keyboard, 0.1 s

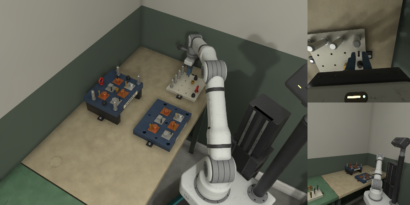R 256 1090 1242, 0 100 0, 50 0 86, 18. Base. Camera 1142, 3 74 67, 100 -4 0

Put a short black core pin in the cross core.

> x18
